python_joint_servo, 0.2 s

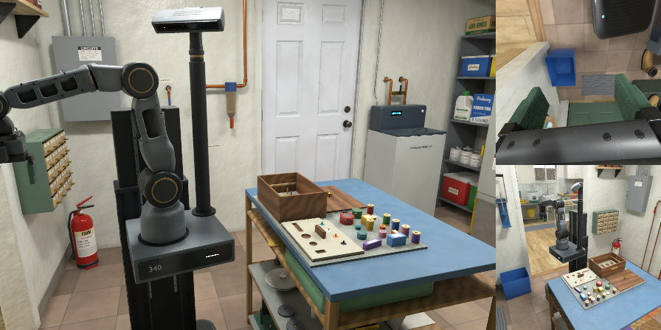R joints 85 0 104 0 75 -85, 92 -371 309, 0 0 -100, 0 100 0, 94. Torso joints 470. Base. Camera 1063 -141 561, -89 38 -26, 40 92 -1
arm.servo_j([1.489, 0.003, 1.822, -0.001, 1.317, -1.489])
arm.gripper.move(0.094)
torso.move(0.470)
base.move(0.000, 0.000, 0.000)

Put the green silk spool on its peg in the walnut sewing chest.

arm.servo_j([1.486, 0.003, 1.822, -0.001, 1.316, -1.486])
base.move(0.002, 0.000, 0.002)
